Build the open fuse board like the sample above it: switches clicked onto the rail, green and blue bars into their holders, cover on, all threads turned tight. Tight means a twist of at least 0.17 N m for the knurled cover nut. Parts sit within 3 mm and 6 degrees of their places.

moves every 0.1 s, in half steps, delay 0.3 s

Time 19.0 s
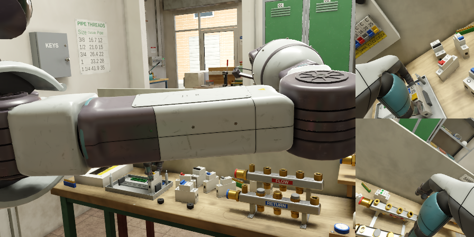C511 R577564504500600501563499578119t521486652i530630654m506630655e554527370 L469621564500600499454499411022t522470653i523411654m509444578e345541561

Lt501476494
hold
Lt501482496i502517497
L500496498t500494499i500506499
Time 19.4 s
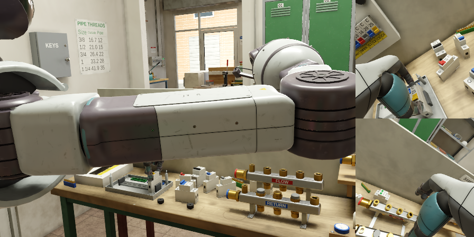C511 R577563504500600501563499578119t521486652i530630654m506630655e554527370 L469621564499600499454499411022t522470653i523411654m509444578e345540561

L500498498t500500499i500499500
Lt500501500
L498500500i500499500
Lt500501500
Lt500502500i500498500
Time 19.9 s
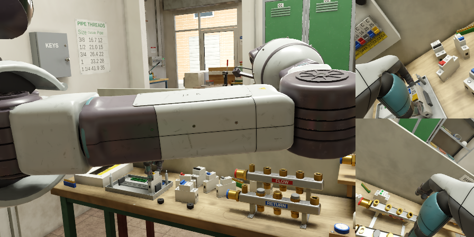C511 R577563504501600501563499578119t521486652i530630654m506630655e554527370 L469620564499600499454499411025t522472653i523409654m509444578e345540561

Lt500509500i499493500m500501504
Lt500512500i499488500m500501507
Lt500513500i499487500m500500507
Lt500509500i500492500m500500508
Li500498500m500500507
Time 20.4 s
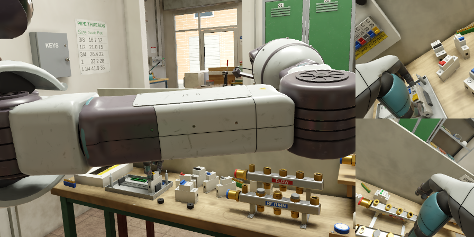C511 R577563504500600501563499578119t521486652i530630654m506630655e554527370 L469620564499600499454499411029t522475653i523406654m509445579e345540561

Li500501500m500501506
L500488500
L500466500m500500502
L522456499500502500500
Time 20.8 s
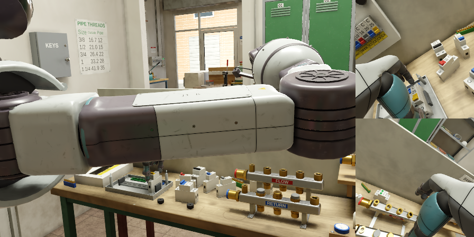C511 R577563504500600501563499578119t521486652i530630654m506630655e554527370 L469621564499600499454499411048t522488653i522394655m509445589e345540561

L556460496500508500500e548478502
L586474495500512500500e576484502
L604488497500514500500e588492499
L612500496500516500500e596502495
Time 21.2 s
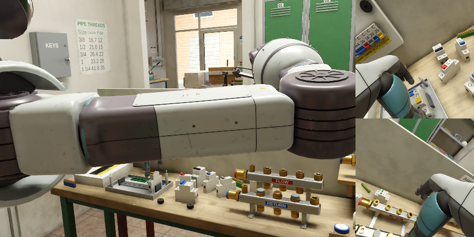C511 R577563504501600501563499578119t521486652i530630654m506630655e554527370 L470615564500600499454499411048t522489653i522395655m509446593e345538561

L612502496502516500500e596506491
L610502497502516498500e594508487
L608508495500516498500e592510483
L604508497500514498500e587510479
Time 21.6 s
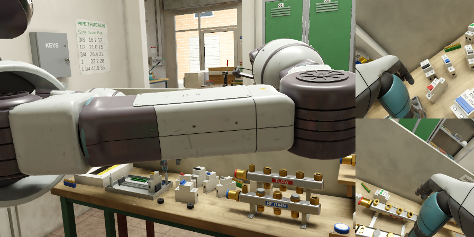C511 R577564504500600500563499577119t521486652i530630654m506630655e554527370 L491612563499600499445498417048t522489653i522395655m509446593e363536561

L598508497502512498500e581510477
L580508497502510496500e565510480
L558508498502508496500
L532502501502506498500
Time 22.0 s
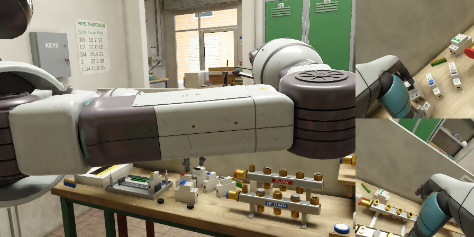C511 R577563504501600501563499578119t521486652i530630654m506630655e554527370 L513613562498600499436498423048t522489653i522395655m509446593e383538557

hold
L500500502500500498500
hold
hold
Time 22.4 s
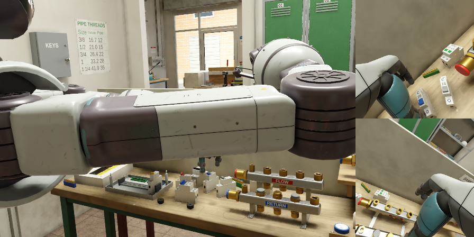C511 R577563504500600501563499578119t521486652i530630654m506630655e554527370 L527614562499600500431499427048t522489653i522395655m509446593e395539554

L500508500t500496500i500504500
L500518500t500495500i500505500
L500528500t500495500i500505500
L500530500t500496500i500505500
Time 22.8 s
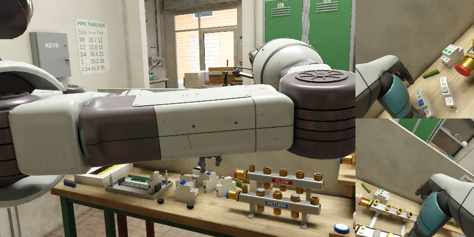C511 R577563504500600501563499578119t521486652i530630654m506630655e554527370 L527614562500600500431500427048t522489653i522395655m509446593e394540554

L500528500500500498500t500496500i500505500
L500524500t500496500i500505500
L500518500t500496500i500505500
Lt500496500i500505500
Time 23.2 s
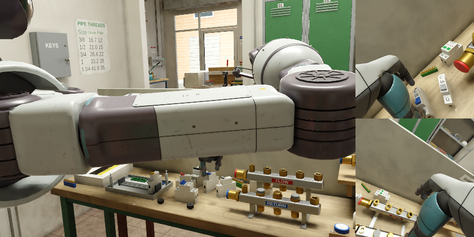C511 R577563504500600501563499578119t521486652i530630654m506630655e554527370 L527619562500600500431500427040t522484653i522401655m509446593e395543553

Lt500496500i500505500
Lt500496500i500505500
Lt500496500i501505500
Lt500496500i501505500
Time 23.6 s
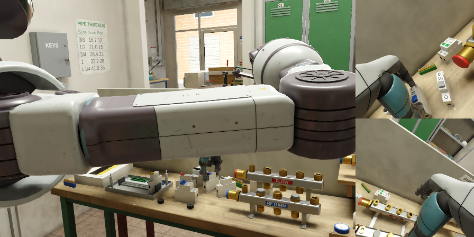C511 R577563504500600501563499578119t521486652i530630654m506630655e554527370 L527623562501600499431500427033t522480653i522406655m509446593e395545553

Lt500496500i500501500
Lt500495499i500505499m500500499
Lt501486497i502513497m500500496
Lt502479495i503522494
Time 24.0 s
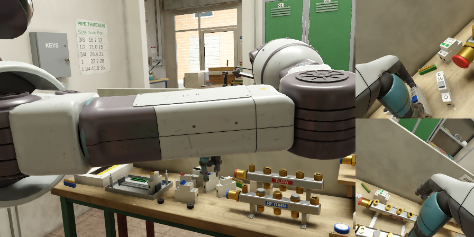C511 R577563504500600501563499578119t521486652i530630654m506630655e554527370 L527623562501600500431500427026t522475653i523412655m509446593e395545553

Lt502478495i504523494m500500496
Lt501477495i503523494m500500496
Lm500500496
Lt502477495m500500496
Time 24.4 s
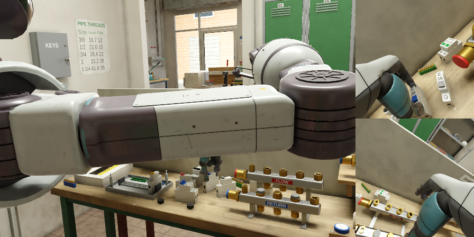C511 R577563504500600501563499578119t521486652i530630654m506630655e554527370 L527623562501600500431500427023t522473653i523413654m509446590e394545553

Lm500500496
hold
Lm500500496
hold
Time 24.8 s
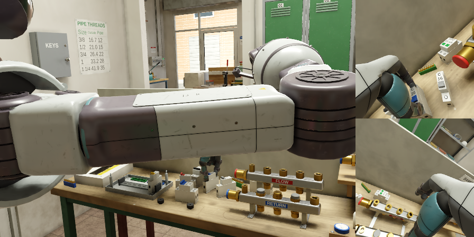C511 R577563504500600501563499578119t521486652i530630654m506630655e554527370 L527623562501600500431500427023t521473653i522414654m509445586e394545553

hold
L498478498m500499498e498482502
L492454494e492468506
L478428487500498500500e476458513
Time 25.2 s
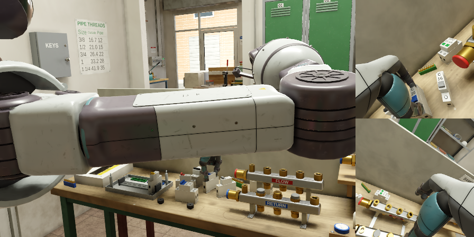C511 R577563504500600501563499578119t521486652i530630654m506630655e554527370 L527623562501600500431500427023t521473653i522414654m509445581e395545553

L459422479500496500500e462458515
L439416484500494500500e445456520
L422420492500492500500e429456520
L404440499498490502500e419466521
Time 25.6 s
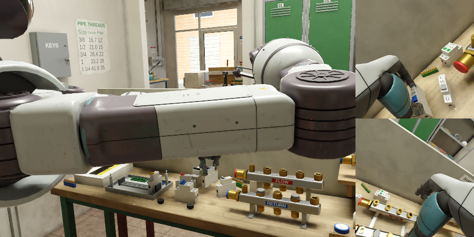C511 R577563504500600501563499578119t521486652i530630654m506630655e554527370 L526616561501600500431500427023t521473653i522414654m509444579e392540555

L398446507498488502500e411468519
L392462513498486502500e406478515
L392472517498486502500e404484511
L391482519498486502500e402488507
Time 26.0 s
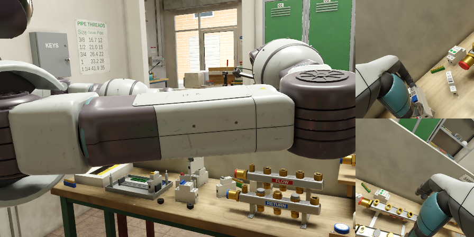C511 R577563504500600501563499578119t521486652i530630654m506630655e554527370 L510598559502600500436501423023t521473653i522414654m509444579e378531559

L387496522498484502500e402496503
L389510526500484502500e402502499
L397524525500486502500e408510495
L423548520500490502500e434520494
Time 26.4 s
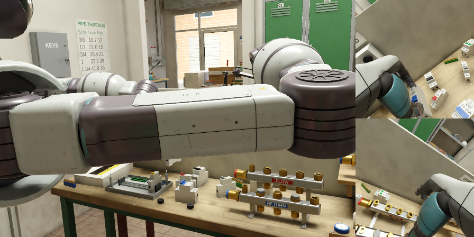C511 R577563504500600501563499578119t521486652i530630654m506630655e554527370 L487592562502600500444501417023t521473653i522414654m509444579e357527562

L452566514500494502500e462528497
L480576505e488532498
L496574502e500532500
L502558502500498500500e506524500
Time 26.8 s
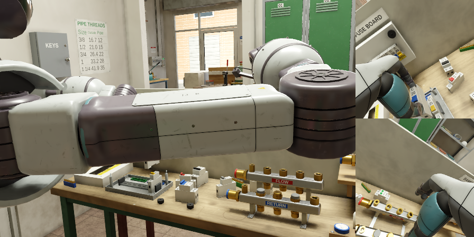C511 R577563504501600501563499578119t521486652i530630654m506630655e554527370 L466597567502600500452501412023t521473653i522414654m509444579e338530561

L500550498e506524500
L500524500e502512500
hold
hold
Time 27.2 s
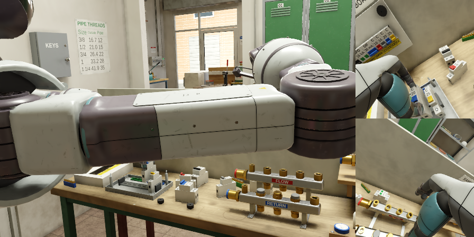C511 R577563504501600501563499578119t521486652i530630654m506630655e554527370 L464610568501600500453500412023t521473653i522414654m509444579e337536561

hold
hold
hold
L506510496
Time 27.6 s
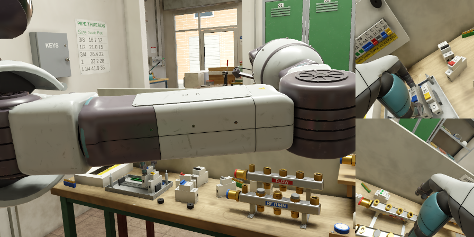C511 R577563504500600501563499578119t521486652i530630654m506630655e554527370 L464615568501600500454500411023t521473653i522414654m509444579e338538561

L512520494
L510524494
L506518498500498498500
L502516498
L500518498
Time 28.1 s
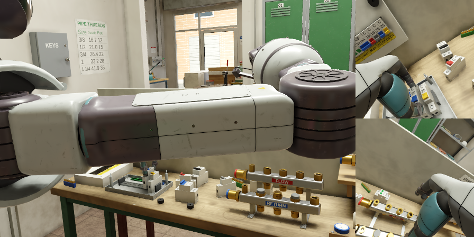C511 R577563504501600501563499578119t521486652i530630654m506630655e554527370 L465617567501600500454500411023t521473653i522414654m509444579e339539561

L500518500t503477494
L500526500
L500532500e506506500
L500536500
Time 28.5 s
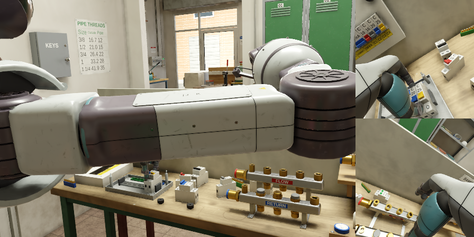C511 R577563504501600501563499578119t521486652i530630654m506630655e554527370 L466620566502600500455501411023t521473653i522414654m509444579e340541561

L500534500
L498532500
L498522500
L498510500
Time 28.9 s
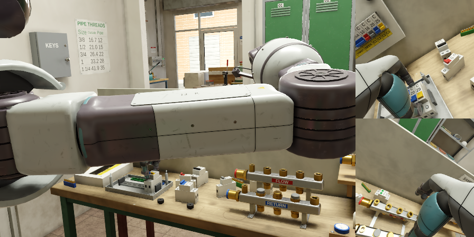C511 R577563504501600501563499578119t521486652i530630654m506630655e554527370 L466621567502600500455501411023t521473652i522414654m509444579e341541561

L498500500
L498492500
L500492498
L500492498
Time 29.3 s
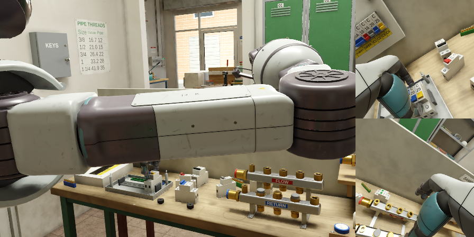C511 R577564504500600501563499578119t521486652i530630654m506630655e554527370 L466621567502600500455501411023t521472652i522414654m509444579e340541561

hold
hold
L500496498t501483497i503518496
L500500498t500494499i501506499
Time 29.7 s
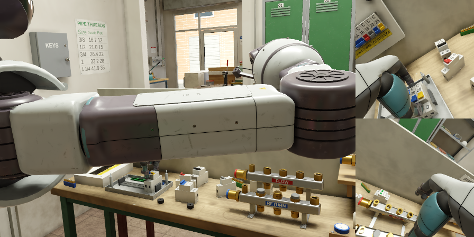C511 R577563504500600501563499578119t521486652i530630654m506630655e554527370 L466621567501600500454500411023t521473653i522413654m509444579e340541561

Lt500501500i500499500
hold
Lt500501500
Li500500499
Lt500503500i499498500
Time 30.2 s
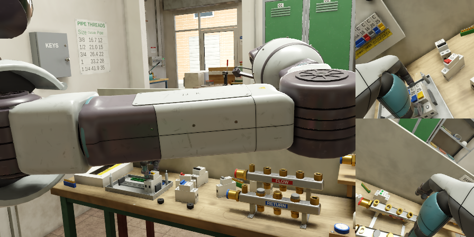C511 R577563504501600501563499578119t521486652i530630654m506630655e554527370 L466621566502600500455501411025t521474653i522412655m509444579e340541561

Lt500507500i499493500m500501504
Lt500510500i499488500m500500507
Lt500511500i499488500m500499509
Lm500500508
Li500496500m500501506
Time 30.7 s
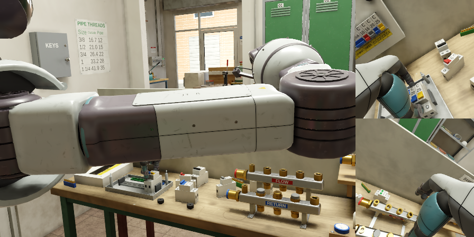C511 R577563504500600501563499578119t521486652i530630654m506630655e554527370 L466621566502600500455500411028t521476653i522410654m509444579e340541561

Lm500501505
L500496500
L498480500
L506462500500502500500e502478502
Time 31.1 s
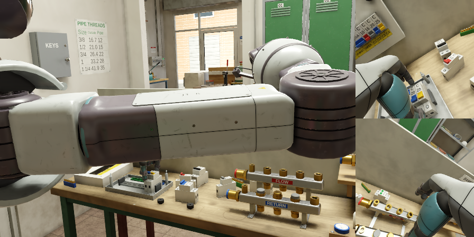C511 R577563504500600501563499578119t521486652i530630654m506630655e554527370 L466621566502600500455500411046t521487653i521397654m509445589e340541561

L534458493500508502500e526474505
L564466484500516502500e552482506
L587480477498522502500e570492504
L599490477500524500500e578496502
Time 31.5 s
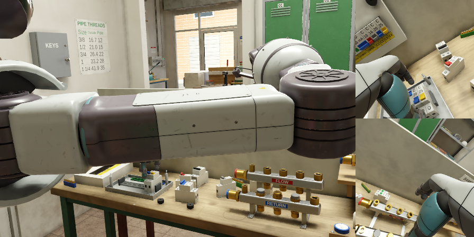C511 R577563504500600501563499578119t521486652i530630654m506630655e554527370 L466617566502600500454500411047t521488653i521396654m509446593e340539561

L603496477500524500500e584498497
L601502475500524500500e584504495
L601502475500526498500e584504491
L601506475500526498500e582506489
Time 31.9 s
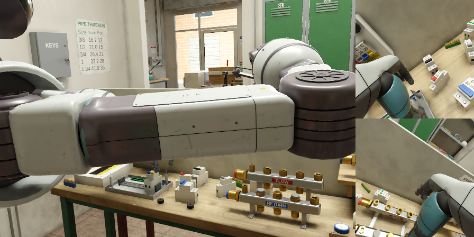C511 R577563504501600501563499577119t521486652i530630654m506630655e554527370 L483611562501600499442500419047t521488653i521396654m509445593e354536562

L603504477500526498500e584506485
L603506475500524498500e583508481
L601506477502524498500e585508477
L599508477502524498500e583510475
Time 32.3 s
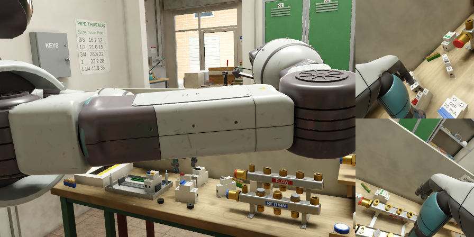C511 R577563504501600501563499578119t521486652i530630654m506630655e554527370 L504612557500600499428499431047t521488653i521396654m509445593e372536560

L591508477500524498500e577512474
L581506479500520498500e567512474
L562502486500514498500e551508478
L540508491500510498500e534508485
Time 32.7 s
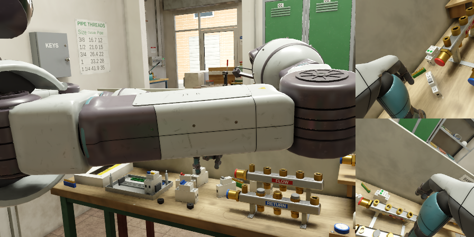C511 R577563504501600501563499578119t521486652i530630654m506630655e554527370 L523613552500600499418499443047t521488653i521396654m509445593e391538555

L520504497e514506494
hold
hold
hold
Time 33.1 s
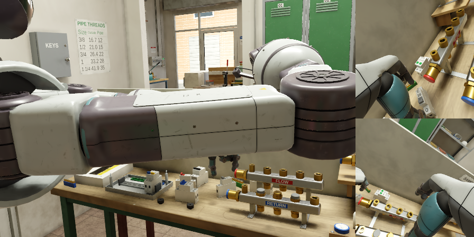C511 R577563504500600500563499578119t521486652i530630654m506630655e554527370 L540614548500600499411499455047t521488653i521396654m509445593e403539550

L500512500t500496500i500503500
L500524500t500493500i500506500
L498530502
L500526502502500500500t500495500i500505500
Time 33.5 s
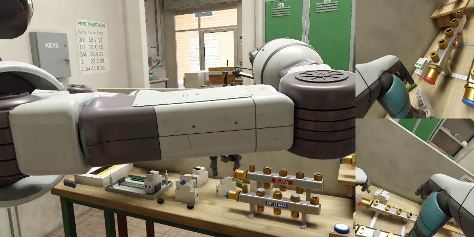C511 R577563504501600501563499578119t521486652i530630654m506630655e554527370 L540614548500600499410500455047t521488653i521396654m509445593e403540550

L498526502t500496500i500505500
L500524500i500505500
L500514502t500497500i500505500
L500504500t500497500i500505500
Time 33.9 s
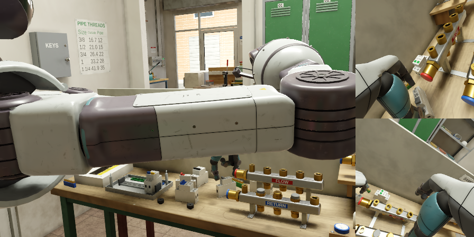C511 R577563504500600501563499578119t521486652i530630654m506630655e554527370 L540619548500600499410500456038t521482653i521402654m509445593e403543550

Lt500497500i500505500
Lt500497500i500504500
Lt500496500i500504500
Li500505500
